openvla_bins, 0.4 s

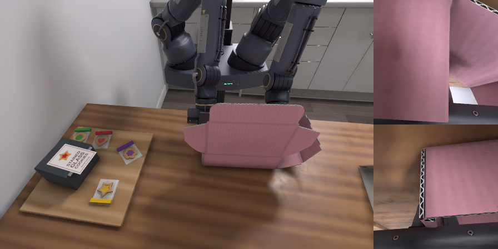R 57 66 679, -2 98 20, 99 4 -11, 16. L 277 86 632, -4 100 -5, 99 3 -10, 2. Base. Camera 563, -4 -69 -72

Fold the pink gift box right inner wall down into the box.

127 120 119 128 128 128 37 128 129 128 128 128 128 0 128 128 128
